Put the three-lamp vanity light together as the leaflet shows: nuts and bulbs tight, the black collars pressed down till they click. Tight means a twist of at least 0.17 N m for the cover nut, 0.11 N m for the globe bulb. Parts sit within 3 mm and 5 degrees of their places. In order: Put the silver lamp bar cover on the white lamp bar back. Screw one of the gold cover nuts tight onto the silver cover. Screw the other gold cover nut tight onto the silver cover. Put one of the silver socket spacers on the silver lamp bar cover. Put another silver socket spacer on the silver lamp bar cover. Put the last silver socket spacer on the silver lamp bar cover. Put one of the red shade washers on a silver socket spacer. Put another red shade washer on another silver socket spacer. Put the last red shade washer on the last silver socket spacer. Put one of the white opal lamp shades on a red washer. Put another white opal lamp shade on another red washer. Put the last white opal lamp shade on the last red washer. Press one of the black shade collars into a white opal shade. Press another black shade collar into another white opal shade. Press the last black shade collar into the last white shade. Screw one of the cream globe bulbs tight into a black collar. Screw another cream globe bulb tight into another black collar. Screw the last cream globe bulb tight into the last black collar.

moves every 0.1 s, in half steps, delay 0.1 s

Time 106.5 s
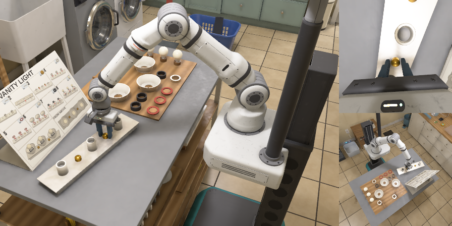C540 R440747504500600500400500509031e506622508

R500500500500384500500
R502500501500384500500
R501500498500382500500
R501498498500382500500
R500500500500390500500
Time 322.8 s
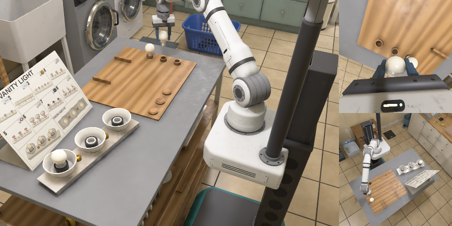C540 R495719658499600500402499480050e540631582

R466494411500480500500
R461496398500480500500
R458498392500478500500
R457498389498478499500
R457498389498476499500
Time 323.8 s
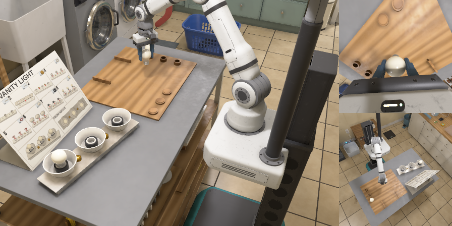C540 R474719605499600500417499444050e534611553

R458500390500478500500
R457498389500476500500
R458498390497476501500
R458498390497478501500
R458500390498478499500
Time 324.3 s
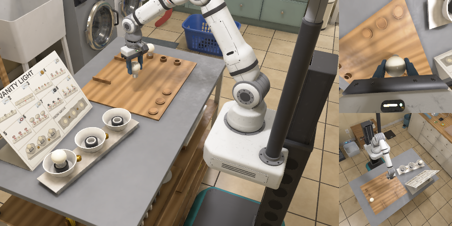C540 R463719577499600500430499429050e530607540

R458500390500478500500
R458500390500478500500
R458498390499478502500
R456498391499476502500
R456500391497476501500
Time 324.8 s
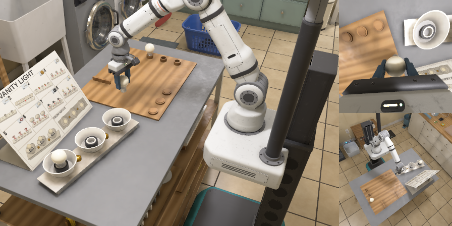C540 R453719549499600500446500416050e526607528

R458500390498478499500
R458500390500478500500
R458498390500478500500
R458498390500478500500
R458500390497478501500
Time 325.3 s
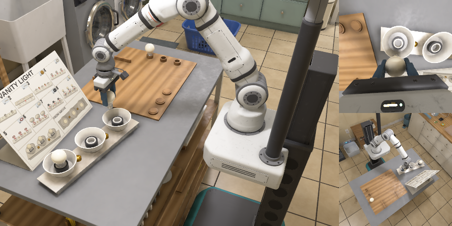C540 R442718521500600500463500407050e519610516

R458502390497476501500
R460502391499476502500
R460506396500478500500
R467512410500480500500
R474520433498482499500
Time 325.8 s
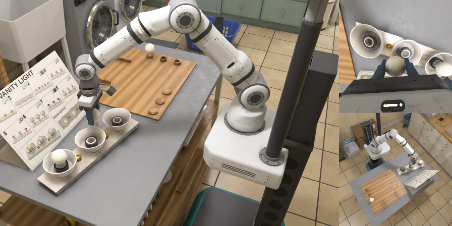C540 R432720494500600500483500402050e512616504

R485528462497488501500
R494530484499494502500
R499520497
hold
hold
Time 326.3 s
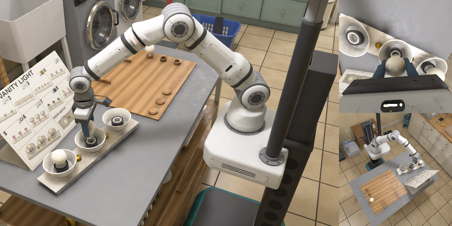C540 R430725489499600500488499401050e509620501

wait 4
R500502500
R503506499
R503510499
R503512499
R500512500
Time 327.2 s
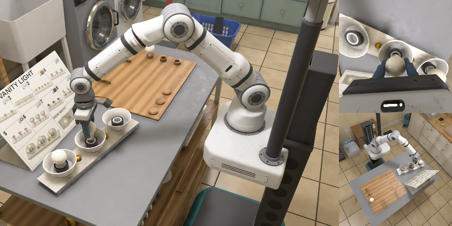C540 R430727489499600500488500401050e508620501

R500512500
R500510500
R500512500
R500512500
R500512500
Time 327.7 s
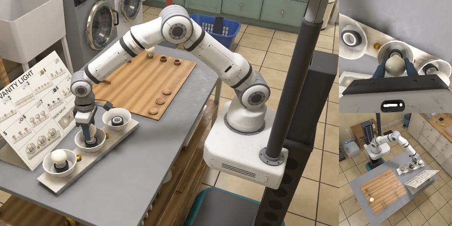C540 R430730489499600500488500401050e507622501

hold
hold
R500502500500546500500
R500504500500592500500
R500504500500614500500
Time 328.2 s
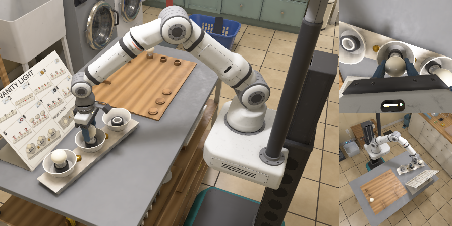C540 R430731489499600500450499413050e507622501

R502504501500616500500
R502504501500618500500
R502504501498618499500
R501504503498618499500
R501502503500618500500
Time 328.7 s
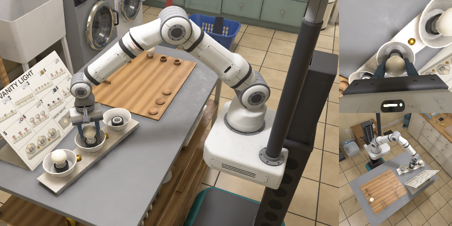C540 R430731489500600499401500487050e507622501

R503502504500618500500
R504502502500618500500
R504502502500618500500
R504502502500618500500
R505502503500618500500
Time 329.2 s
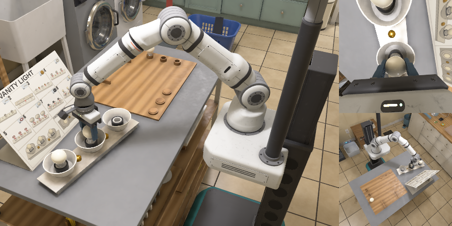C540 R429731489500600500438500578050e506622501

R505502503500618500500
R506502501500618500500
R506502501500618500500
R506502501500618500500
R504502500500618500500
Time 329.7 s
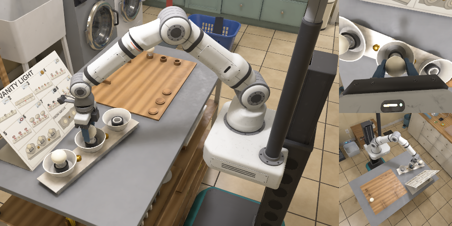C540 R429731489500600500535501594050e506622501

R505502498500618500500
R505502498500618500500
R505502498500618500500
R505502498500618500500
R504502497500618500500
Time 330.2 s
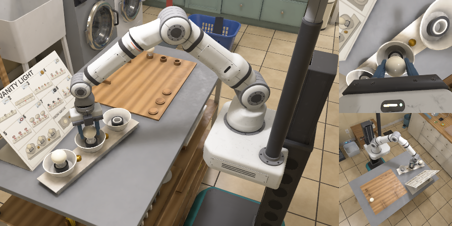C540 R429731489500600500598500518050e506622501

R504502497500618500500
R504502497499618502500
R502502496499618502500
R502502496500618500500
R501502498500610500500
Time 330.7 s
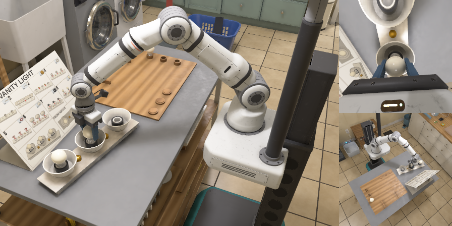C540 R430732489500600500565500424050e506622501

R501502498500572500500
R501502498500530500510
R501502498500506500508
hold
hold
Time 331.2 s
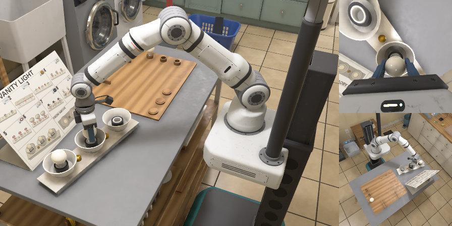C540 R430732489500600500538500407058e506622501

R500500500500492500500
R500498500500454500500
R500498500500412500500
R500498500500388500500
R500500500500382500500
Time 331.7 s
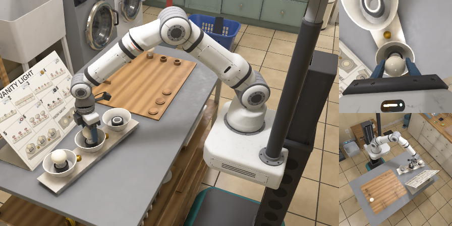C540 R430732489500600500584500446058e506622501

R500500500500382500500
R500500500500382500500
R502500501500382500500
R502500501500384500500
R500500500500384500500
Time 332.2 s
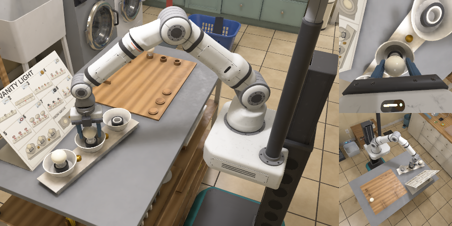C540 R430732489499600500593501536058e507622501

R500500500500382500500
R500500500500382500500
R500498500500384500500
R500498500500384500500
R500500500500382500500
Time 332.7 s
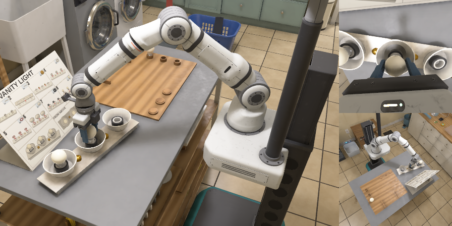C540 R430732489499600499507501600058e507622501

R502500501500382500500
R502500501502382501500
R500500500502384501500
R500500500502384501500
R500500500501382498500
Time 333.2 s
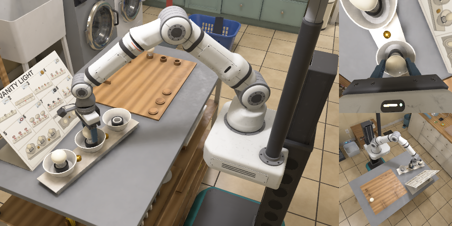C540 R430732489499600499424500565058e507622501

R500498500501382498500
R500500500500382500500
R500500500499384502500
R500500500500384500500
R500498500500382500500
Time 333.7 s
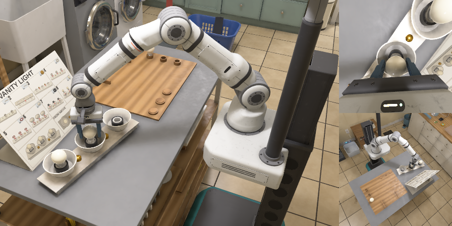C540 R430732489500600499409500458058e506622501

R500500500500382500500
R500498500500384500500
R502500501502384501500
R501500498500390500500
R500500500500428500500
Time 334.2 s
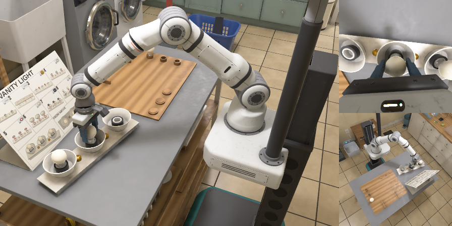C540 R430732489500600500478500403058e506622501

R500498500500470500500
hold
hold
hold
R497498501500502500484
hold
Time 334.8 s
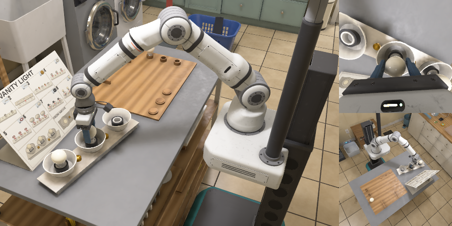C540 R430732489500600500490500400058e506622501

hold
hold
hold
hold
R502500501500506500491
R502500501500546500500
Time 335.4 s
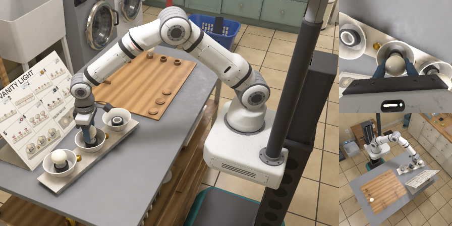C540 R430732489500600500489500401050e506622501

R502500501500588500500
R502500501499612502500
R502500501499616502500
R502500501499618502500
R502500501499618502500
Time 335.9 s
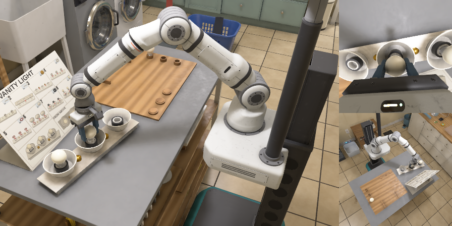C540 R430732489500600500421500439050e506622501

R502500501499618502500
R502500501499618502500
R502500501499618502500
R502500501499616502500
R502500501499616502500
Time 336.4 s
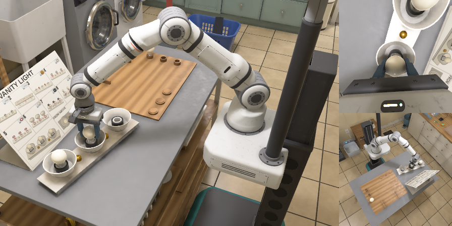C540 R430732489500600499412500547050e506623501

R502500501499618502500
R502500501500618500500
R502500501500618500500
R502500501500618500500
R502500501500618500500
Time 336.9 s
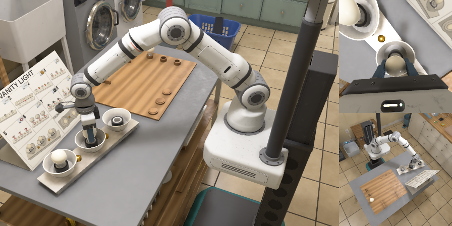C540 R430732489499600499495501600050e506622501

R502500501500616500500
R502500501500616500500
R502500501500618500500
R502500501500618500500
R502500501500618500500
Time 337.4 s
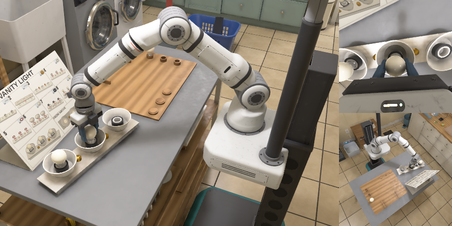C540 R430732489499600499577501563050e506623501

R502500501500618500500
R502500501500618500500
R502500501500616500500
R502500501500616500500
R502498501500618500500
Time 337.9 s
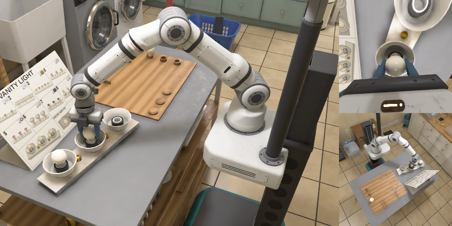C540 R430732489500600500594500466050e506623501

R502498501500618500500
R500498500499610502500
R500498500499572502500
R502498501500530500510
R502498501500504500508
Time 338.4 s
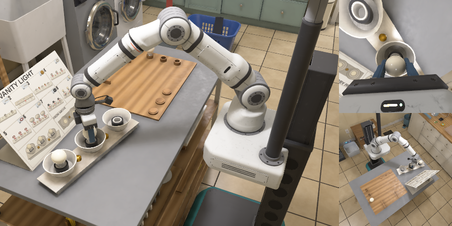C540 R430732489500600500537500407050e506623501

hold
hold
R500500500500492500500
R498500499500454500500
R500500500500412500500
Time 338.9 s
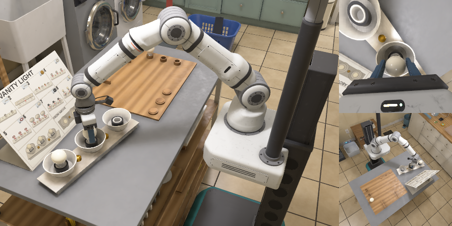C540 R430732489499600500542500409058e506623501

R501500498500388500500
R501500498500384500500
R500500500500384500500
R500500500500382500500
R500500500500382500500
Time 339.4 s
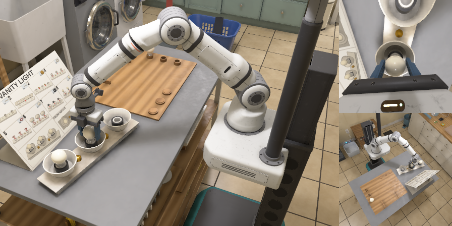C540 R430732489499600499599500484058e506623501

R500498500500382500500
R502498501500384500500
R502498501502384501500
R500500500502382501500
R500500500500382500500
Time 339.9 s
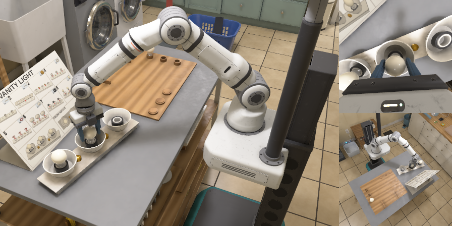C540 R430732489499600500564501577058e506622501

R500500500501384498500
R500500500500384500500
R501500498500382500500
R500500500500382500500
R500500500502382501500
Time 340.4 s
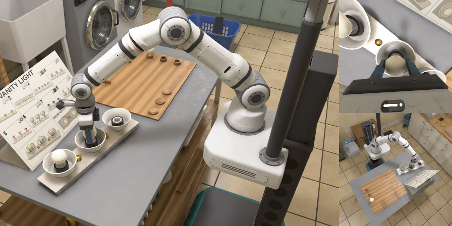C540 R430732489500600499457501590058e506623501

R500500500502384501500
R502498501500384500500
R502498501500382500500
R500500500500382500500
R500500500502382501500
